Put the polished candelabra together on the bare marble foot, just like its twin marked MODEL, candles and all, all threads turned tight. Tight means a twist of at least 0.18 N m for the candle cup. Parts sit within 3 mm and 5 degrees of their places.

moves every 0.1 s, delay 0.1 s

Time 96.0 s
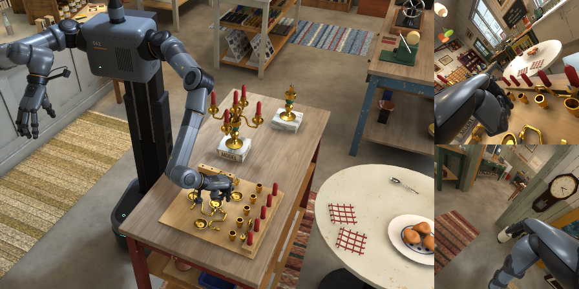C540 R353697517499600501472500404096t517487622i529606623m506607625r482607621e296674598 L509775503528595511413530462000t523456581i523453624m506456575r487460567e483684561

L489523496501503498500
L493517498
L497511500
L499504500
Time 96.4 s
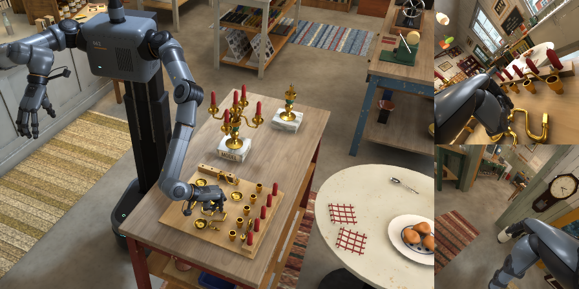C540 R353697517499600501473500404096t517487622i529606623m506607625r482607621e296674598 L504785502533594512412535466000t523456581i523453624m506456575r487460567e474695560

L500501500
hold
hold
L500505501500501499500
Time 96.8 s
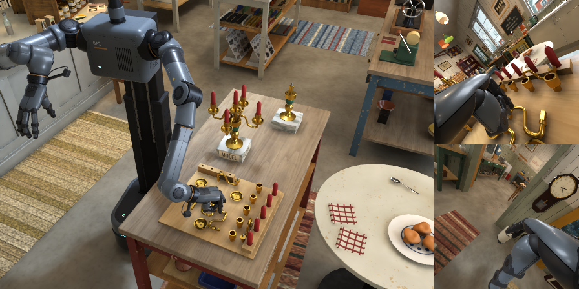C540 R353697517499600501473500404096t517487622i529606623m506607625r482607621e296674598 L504786501532594511412534466000t523456581i523453624m506456575r487460567e473696560

L499511502500502499500
L499516502
L500516501500501500500
L500514500
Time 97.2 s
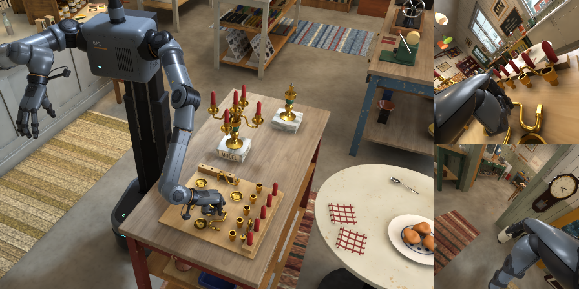C540 R353697517499600501473500404096t517487622i529606623m506607625r482607621e296674598 L504792502533594511412535468000t523456581i523453624m506456575r487460567e472699560

L501509499
L504504499
L508501498
L511500497
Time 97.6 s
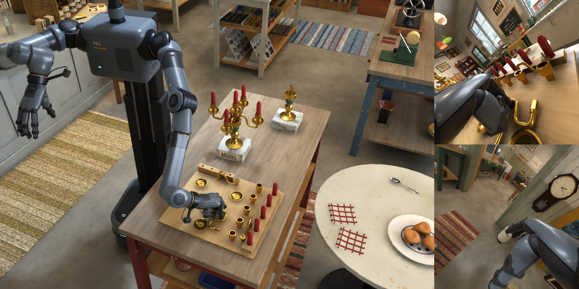C540 R353697517499600501473500404096t517487622i529606623m506607625r482607621e296674598 L505795501533594511412535468000t523456581i523453624m506456575r487460567e468704561

L512500496
L512500496
L512500496
L510499497
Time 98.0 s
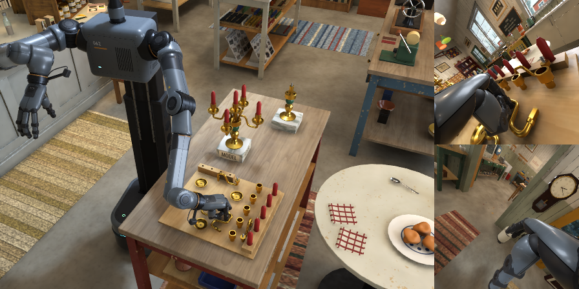C540 R353697517499600501473500404096t517487622i529606623m506607625r482607621e296674598 L510795500533594511412535468000t523456581i523453624m506456575r487460567e467708562

L507499498
L503493499
L499487500e518474494
L499480501500502501500
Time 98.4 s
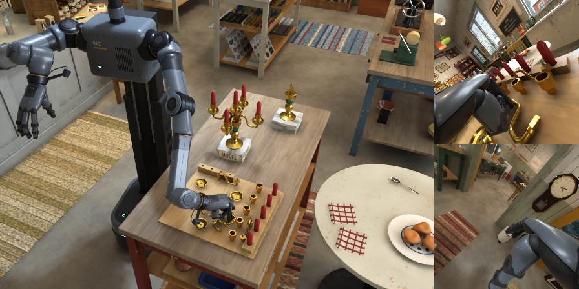C540 R353697517499600501473500404096t517487622i529606623m506607625r482607621e296674598 L512793499533594511412535468000t523456581i523453624m506456575r487460567e466709562

L498478503500505502500
L497478504499511505500
L495481506500517507500
L492483509500520509500
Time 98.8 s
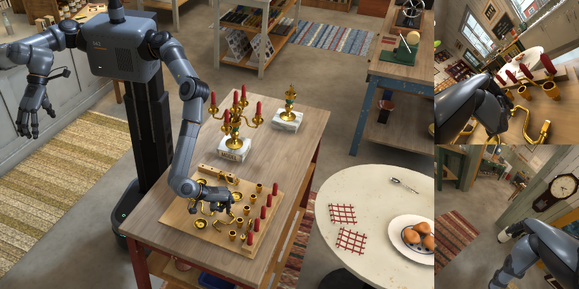C540 R353697517499600501472501404096t517487622i529606623m506607625r482607621e296674598 L511784500530595506407531480000t523456581i523453624m506456575r487460567e480691561

L488485510501522510500
Re500500499 L486486510502523511500e529468521
L486488510503523510500e524472522
L486489510504522509500
